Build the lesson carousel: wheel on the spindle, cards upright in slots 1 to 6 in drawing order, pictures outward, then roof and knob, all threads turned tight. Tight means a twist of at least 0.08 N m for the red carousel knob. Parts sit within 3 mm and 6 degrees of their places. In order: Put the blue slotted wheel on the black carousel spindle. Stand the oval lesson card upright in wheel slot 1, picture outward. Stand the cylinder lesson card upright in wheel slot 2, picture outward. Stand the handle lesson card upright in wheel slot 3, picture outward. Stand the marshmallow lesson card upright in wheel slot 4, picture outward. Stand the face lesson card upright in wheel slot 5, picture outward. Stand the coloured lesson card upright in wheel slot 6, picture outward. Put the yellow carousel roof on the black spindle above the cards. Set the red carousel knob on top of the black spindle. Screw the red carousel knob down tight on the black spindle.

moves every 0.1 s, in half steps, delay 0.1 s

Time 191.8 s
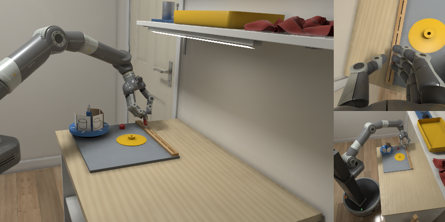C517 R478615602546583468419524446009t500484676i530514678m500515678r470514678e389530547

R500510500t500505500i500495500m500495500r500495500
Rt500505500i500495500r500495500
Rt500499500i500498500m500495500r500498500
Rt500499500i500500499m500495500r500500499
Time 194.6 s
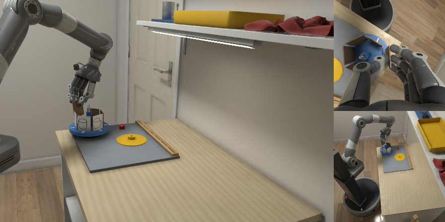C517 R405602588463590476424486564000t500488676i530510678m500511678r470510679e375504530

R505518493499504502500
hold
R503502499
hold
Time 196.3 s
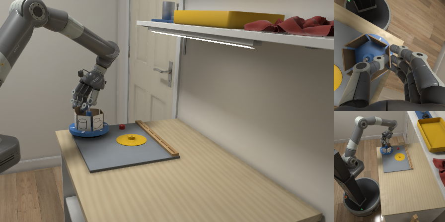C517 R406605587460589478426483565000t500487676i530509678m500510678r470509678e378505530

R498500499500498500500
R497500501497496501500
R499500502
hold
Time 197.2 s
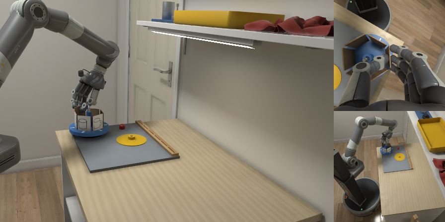C517 R406605587460589476425484564000t500487676i530509678m500510678r470509678e378506531

R499506497
R497502497
R500504500497500501500
R503508503492500503500
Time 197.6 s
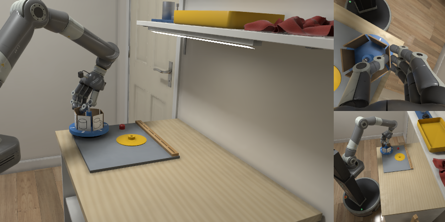C517 R406606586460589476426484565000t500487676i530509678m500510678r470509678e378507531

R504512506491498505500t500504499i500497499
R499510506491488501500
R498508506489474491500
R496506505491476490500i500496499
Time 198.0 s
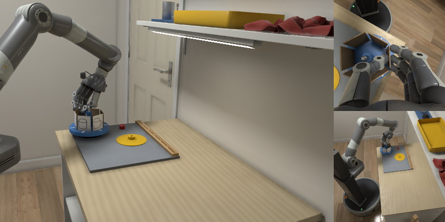C517 R406609588464586465419490558000t500487676i530510678m500510678r470509678e379511537

Rt500505498
hold
Ri500496498
Rr500498499
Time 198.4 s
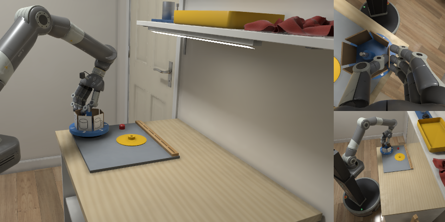C517 R406609588467586462417492555000t500487676i530509678m500510678r470509678e378512538

Rt500502499i500498499m500499499r500499499
Rt500499500i500501500m500501500r500501500
Rt500498500i500502500m500502500r500502500
Rt500497500i500503500m500503500r500503500
Rt500496500i500504500m500505500r500504500
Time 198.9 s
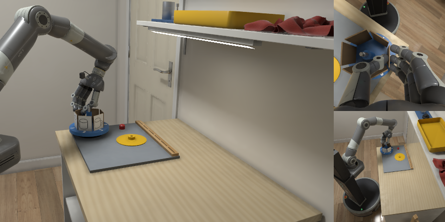C517 R406609588467587462417492555003t500485676i530511678m500511678r470510678e378512538

Rt500495500i500506500m500505500r500506500
Rm500504500
Rt500498499
hold
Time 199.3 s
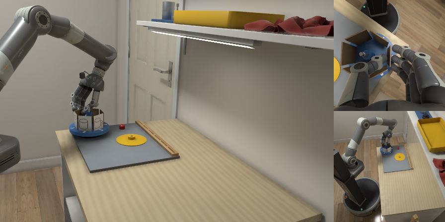C517 R406609588467587462417492555013t500481676i530517678m500517678r470516678e378512538

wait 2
Rt500501500i500498500m500499500r500499500
Rt500504500i500495500m500495500r500496500
Ri500495500
Rt500504500i500495500m500495500r500496500
Rt500504500i500495500m500495500r500496500
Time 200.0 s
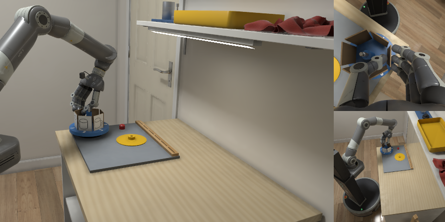C517 R406609588467587462417492555006t500484675i530513678m500513678r470513678e378512538

Rt500504500i500495500m500495500r500496500
Rt500504500i500495500m500496500r500496500
Rt500501500i500499500m500499500r500501500
R500502500t500503499i500498499m500498499r500500499
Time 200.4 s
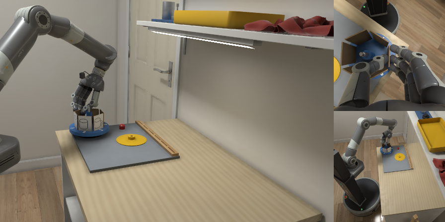C517 R406609588467587462417492555000t500486676i530509679m500510679r470510678e378512538

Rt500503498
Rt500505498i500497499m500497499r500498500
R497500501
Rt500504499
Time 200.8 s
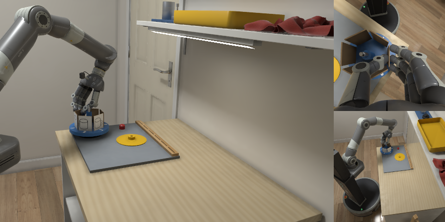C517 R406609588467587462417492555000t500487676i530509679m500509678r470509678e378512538

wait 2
Rt500502499i500499499m500498499
Rt500500499i500501500m500499500
Rt500498500i500502500m500502500r500502500
Rt500497500i500503500m500503500r500503500
Rt500496500i500504500m500505500r500505500
Rt500495500i500507500m500507500r500507500
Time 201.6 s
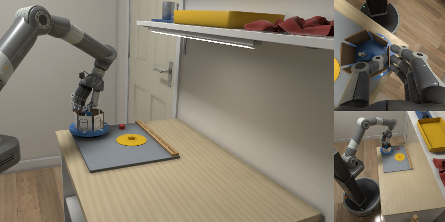C517 R406609588467587462417492555005t500484676i530512678m500512679r470511678e378512538

Rt500497500
hold
hold
hold
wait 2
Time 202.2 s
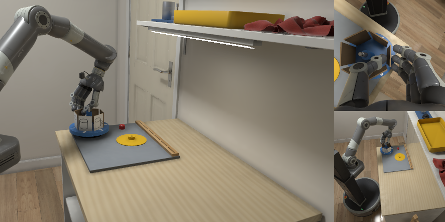C517 R406609588467587462417492555014t500481676i530517679m500518679r470516678e378512538

Rt500505500i500494500m500494500r500496501
hold
Rt500505500i500494499m500494499r500495500
Rt500505500i500493499m500493499r500494499
R501500498t500505500r500494500
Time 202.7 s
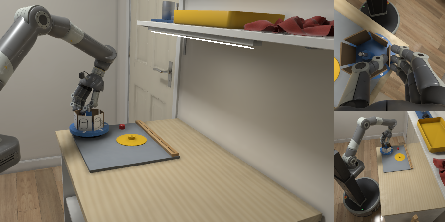C517 R406609588467587462417492555002t500486676i530511678m500511678r470512678e378512538

Rt500501500i500499500m500499500r500498500
Rt500503498i500500499
Rt500504498m500499499r500500499
Rt500505498i500497499m500497499r500498499
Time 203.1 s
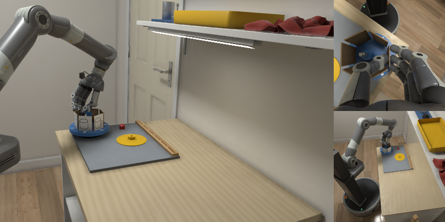C517 R406609588467587462417492555000t500487676i530510678m500510678r470510678e378512537

Rm500496499
hold
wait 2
R502500501
hold
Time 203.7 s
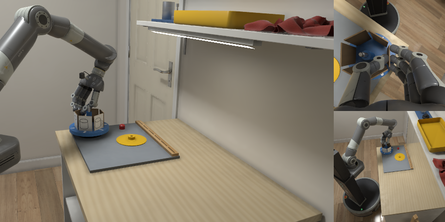C517 R406609588467587462417492555000t500487676i530509678m500510678r470509678e378512538

hold
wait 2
R502500501500502500500
R502500501500504500500
R502500501500504500500
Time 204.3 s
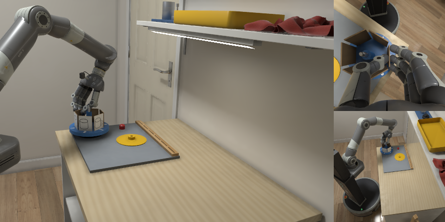C517 R406609588466587463417492556000t500487676i530509678m500510678r470509678e379512538

R502500501500504500500
R502500501500504500500
R502500501
hold
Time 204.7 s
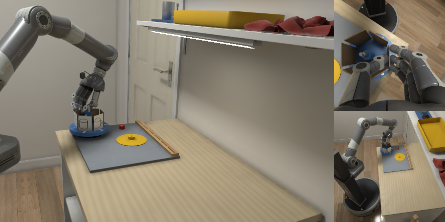C517 R406609588465586464419492558000t500487676i530509678m500510678r470509678e379512538

hold
Rt500503499i500499500m500498499r500499500
Rt500501500m500499500
Rt500499500i500501500m500501500r500501500
Rt500498500i500502500m500502500r500502500
Rt500497500i500504500m500504500r500504500
Rt500495500i500505500m500505500r500505500
Ri500506500m500506500r500506500
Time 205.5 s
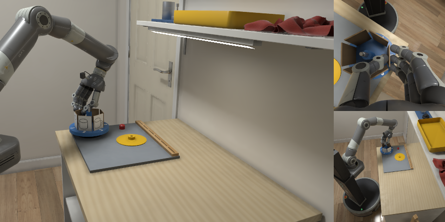C517 R407609588465586464419492558006t500484676i530512678m500513679r470513678e379512538

hold
hold
hold
hold
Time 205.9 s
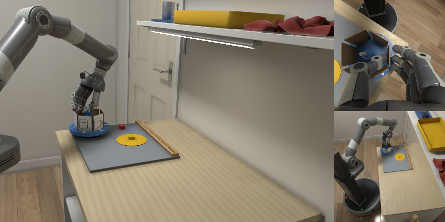C517 R407609588465586464419492558014t500481676i530517678m500518679r470517678e379512538

hold
R500480500
R499458502503502499500m500499500
R491448507509510493500
R481450514517518486500
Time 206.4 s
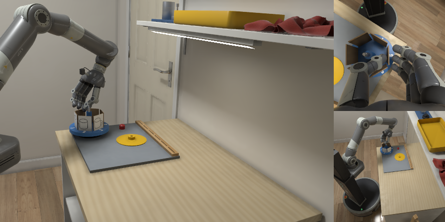C517 R405601590467589470422492562013t500481676i530517678m500517679r470517678e377508534

R472466521526526479500
R465484526534534475500e437436428
R466490525540538473500
R473484517540538472500
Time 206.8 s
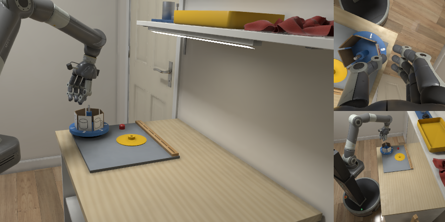C517 R399597595479598497436489576013t500481676i530517678m500517679r470517678e365495519

R481478509540540472500
R485476505540538472500
R489474500540536473500
R494478498533528479500
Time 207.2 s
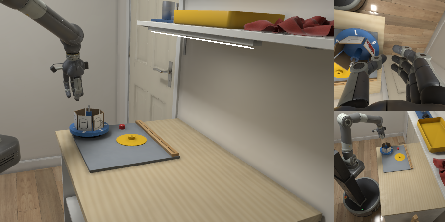C517 R396591597506595531458474587013t500481676i530517678m500517679r470517678e356485496

R496484498523520486500
R498492499514510493500
hold
R502500501
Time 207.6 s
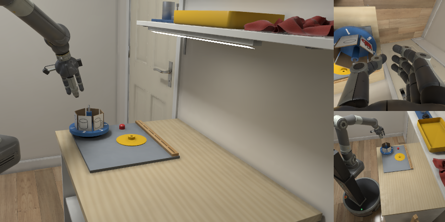C517 R396590597513591539463468587013t500481676i530517678m500517679r470517678e356483487

hold
hold
Rt500493502i500511503m500508502r500511503
Rt500471507i500535507m500529506r500535507
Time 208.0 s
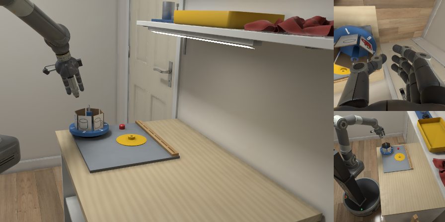C517 R396590597513591539463468587015t500480677i530519679m500518679r470519679e356483487

Rt500446505i500580496m500551504r500580496
R500500500500502500500t500437499i500585484m500557499r500584484
Rt500453494i500562479m500548493r500562479
Ri500530484m500528494r500530484
